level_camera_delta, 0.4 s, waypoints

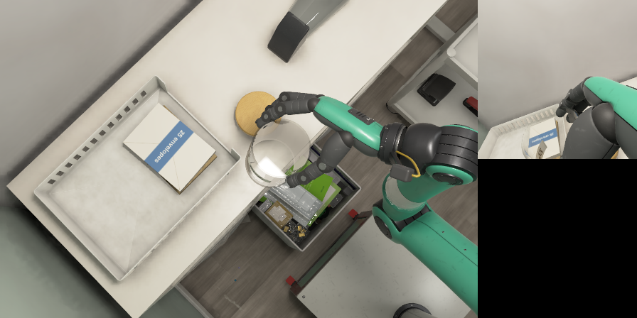R 77 787 139, -73 60 -34, -42 -1 91, 91, tips 21 3 154, 29 114 155, 5 116 154. Camera 2125, 0 99 15, 100 0 0

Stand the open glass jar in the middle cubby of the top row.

R596569477498489502485t503539497i500475500m501485499
